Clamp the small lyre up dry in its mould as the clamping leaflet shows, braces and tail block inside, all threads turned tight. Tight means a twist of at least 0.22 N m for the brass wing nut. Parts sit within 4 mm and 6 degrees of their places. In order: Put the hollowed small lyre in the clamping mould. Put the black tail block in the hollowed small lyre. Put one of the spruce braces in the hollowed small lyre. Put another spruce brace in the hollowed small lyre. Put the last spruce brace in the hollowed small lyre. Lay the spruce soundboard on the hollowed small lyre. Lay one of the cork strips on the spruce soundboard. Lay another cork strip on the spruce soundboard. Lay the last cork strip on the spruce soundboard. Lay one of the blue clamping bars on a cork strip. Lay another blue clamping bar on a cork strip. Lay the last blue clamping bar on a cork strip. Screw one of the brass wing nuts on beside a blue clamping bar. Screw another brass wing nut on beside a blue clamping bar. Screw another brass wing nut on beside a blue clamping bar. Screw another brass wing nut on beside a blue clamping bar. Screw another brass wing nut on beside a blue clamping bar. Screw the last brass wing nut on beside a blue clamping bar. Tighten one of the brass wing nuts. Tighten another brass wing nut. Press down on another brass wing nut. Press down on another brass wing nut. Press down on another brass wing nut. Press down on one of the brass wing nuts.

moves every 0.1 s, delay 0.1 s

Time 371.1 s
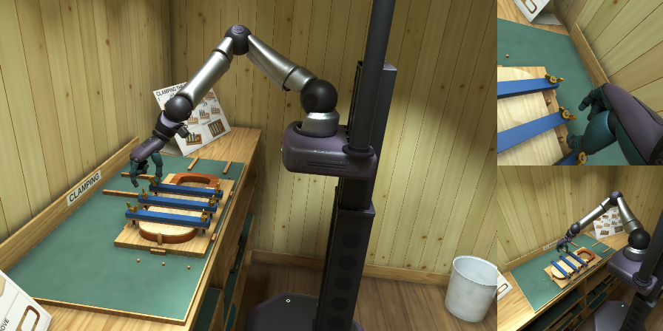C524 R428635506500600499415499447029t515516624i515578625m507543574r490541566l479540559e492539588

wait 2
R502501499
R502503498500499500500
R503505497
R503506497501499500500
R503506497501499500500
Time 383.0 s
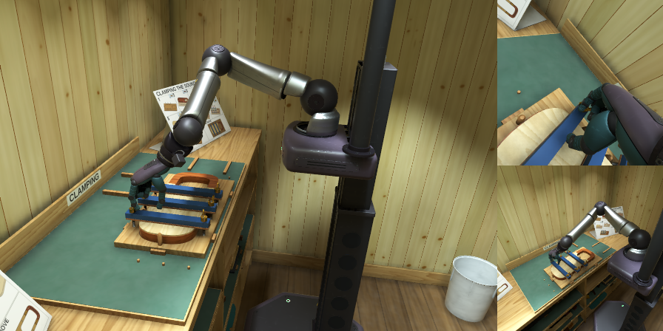C524 R435640478500600500401500485028t515516624i515575625m507543574r490541566l479540559e475554565

R497499492500516500500
R496499492500517500500
R495499492500517500500i501507501
R495500493500517500500i501508501
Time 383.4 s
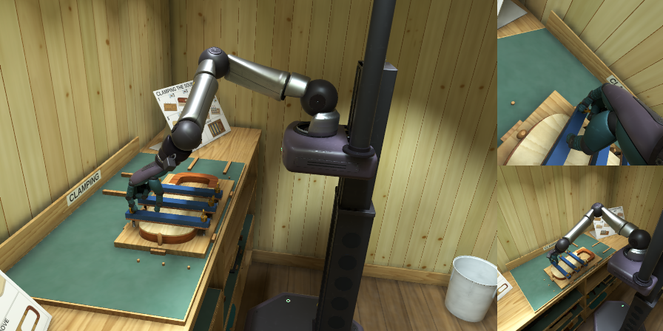C524 R434640475500600500400500503028t515516624i515576625m507543574r490541566l479540559e473555559

R494500494500517500500
R494500495500517500500
R493500495500518500500i500509500e496508479
R492500496500518500500
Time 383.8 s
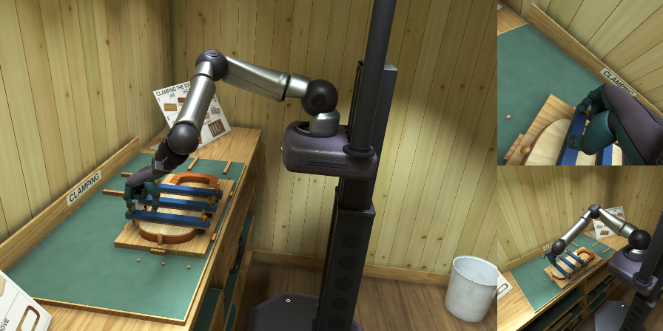C524 R433640473500600500402500522028t515516624i515574625m507543574r490541566l479540559e472556552

R492500496500519500500i500511500
R491500497500519500500
R491500498500519500500i501513500
R490500499500520500500
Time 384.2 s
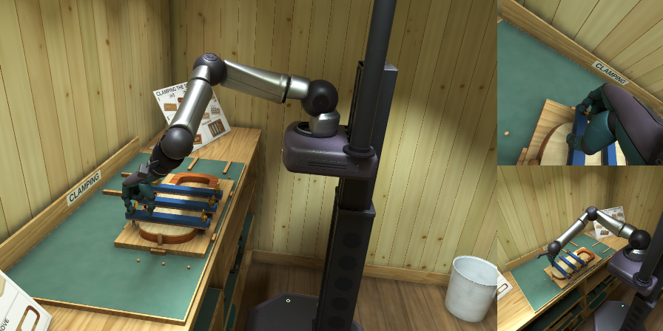C524 R431640472500600500409500541027t515516624i515573625m507543574r490541566l479540559e471558545

R489500500500520500500i501515501e498511481
R488500501500521500500i501516501
R488500502500522500500i501518501
R487500504500523500500i501519500
